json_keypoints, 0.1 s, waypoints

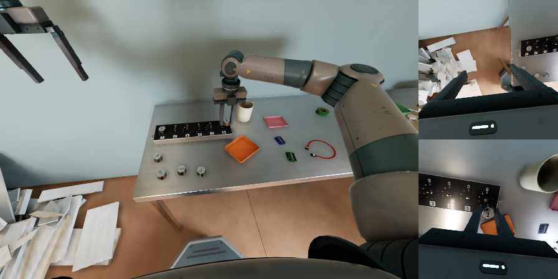R 632 -151 83, 0 -1 -100, 0 -100 1, 36. L 643 416 322, 0 0 -100, 0 -100 0, 128. Camera 135 -8 524, 66 -8 -74, -12 -99 0
{"right": {"points": [631.6, -150.3, 203.2, 632.1, -122.7, 83.1, 632.2, -179.1, 83.3]}, "left": {"points": [643.7, 416.6, 441.6, 643.5, 342.4, 321.7, 643.3, 490.4, 321.5]}}

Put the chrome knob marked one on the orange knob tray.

{"right": {"points": [557.0, -194.1, 204.3, 556.4, -171.4, 84.2, 557.2, -217.9, 84.4]}, "left": {"points": [643.7, 416.1, 441.6, 643.7, 342.1, 321.6, 643.4, 490.1, 321.6]}}
